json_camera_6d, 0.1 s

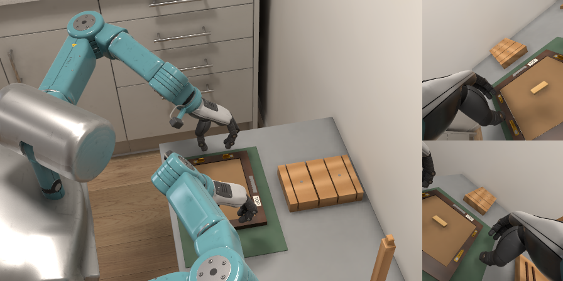R 37 162 1332, 2 62 79, 99 -13 8, 41, tips 15 18 124, 21 75 125, 4 75 125. L 12 10 1513, 1 75 66, -97 15 -17, 42, tips 15 -18 124, 21 -75 125, 4 -75 125. Base. Camera 1176, -4 -68 -73
{"right": {"position": [0.037, 0.162, 1.332], "rotation": [-0.155, -0.774, 0.613, 0.988, -0.134, 0.080], "gripper": 0.041, "thumb": [0.015, 0.018, 0.124], "index": [0.021, 0.075, 0.125], "middle": [0.004, 0.075, 0.125]}, "left": {"position": [0.012, 0.010, 1.513], "rotation": [0.227, 0.641, -0.734, -0.974, 0.155, -0.166], "gripper": 0.042, "thumb": [0.015, -0.018, 0.124], "index": [0.021, -0.075, 0.125], "middle": [0.004, -0.075, 0.125]}, "base": [0.000, 0.000, 0.000]}

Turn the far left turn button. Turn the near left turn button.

{"right": {"position": [0.039, 0.169, 1.361], "rotation": [-0.113, -0.791, 0.601, 0.993, -0.107, 0.046], "gripper": 0.041, "thumb": [0.015, 0.018, 0.124], "index": [0.021, 0.075, 0.125], "middle": [0.004, 0.074, 0.125]}, "left": {"position": [0.003, 0.004, 1.523], "rotation": [0.231, 0.633, -0.738, -0.972, 0.185, -0.146], "gripper": 0.042, "thumb": [0.015, -0.018, 0.124], "index": [0.021, -0.075, 0.125], "middle": [0.004, -0.075, 0.125]}, "base": [0.000, 0.000, 0.000]}
